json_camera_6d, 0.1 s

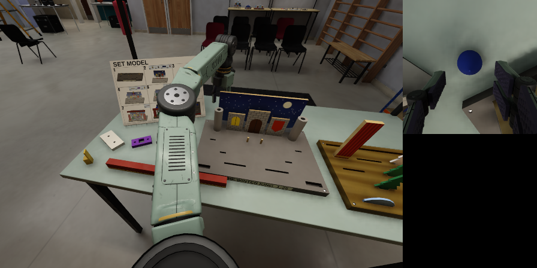R 91 -156 753, 0 73 69, 75 45 -48, 59. Base. Camera 468, 0 -73 -69
{"arm": {"position": [0.091, -0.156, 0.753], "rotation": [0.660, -0.516, 0.547, 0.752, 0.455, -0.478], "gripper": 0.059}, "base": [0.000, 0.000, 0.000]}

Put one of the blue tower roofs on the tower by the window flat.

{"arm": {"position": [0.091, -0.149, 0.761], "rotation": [0.660, -0.516, 0.546, 0.751, 0.455, -0.478], "gripper": 0.059}, "base": [0.000, 0.000, 0.000]}
